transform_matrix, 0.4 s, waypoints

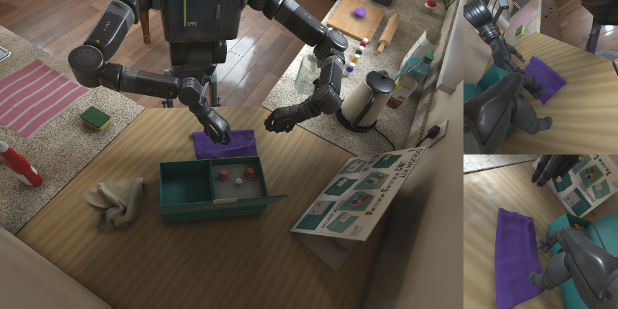R 433 -5 74, -1 -1 -100, 59 81 -1, 50, tips 15 14 124, 24 79 125, 6 79 125, -10 41 66, -22 39 60. L 459 222 120, 1 1 -100, 33 94 2, 46, tips 15 -16 124, 24 -77 125, 6 -77 125, -10 -40 66, -21 -39 60. Base. Camera 1045 -199 988, -49 22 -85, 22 97 12
right matrix: -0.806 0.592 -0.010 0.433 0.592 0.806 -0.011 -0.005 0.002 -0.015 -1.000 0.074; gripper: 0.050; thumb: 0.015 0.014 0.124; index: 0.024 0.079 0.125; middle: 0.006 0.079 0.125; ring: -0.010 0.041 0.066; little: -0.022 0.039 0.060
left matrix: -0.943 0.333 0.011 0.459 0.333 0.943 0.015 0.222 -0.005 0.018 -1.000 0.120; gripper: 0.046; thumb: 0.015 -0.016 0.124; index: 0.024 -0.077 0.125; middle: 0.006 -0.077 0.125; ring: -0.010 -0.040 0.066; little: -0.021 -0.039 0.060
base: 0.000 0.000 0.000

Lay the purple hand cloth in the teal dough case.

right matrix: -0.991 0.137 -0.002 0.425 0.137 0.991 0.011 0.032 0.003 0.011 -1.000 0.063; index: 0.024 0.078 0.125; ring: -0.010 0.040 0.066; little: -0.021 0.039 0.060
left matrix: -0.967 0.255 0.005 0.460 0.255 0.967 -0.001 0.239 -0.005 0.000 -1.000 0.122; thumb: 0.015 -0.017 0.124; ring: -0.009 -0.040 0.065; little: -0.022 -0.040 0.059
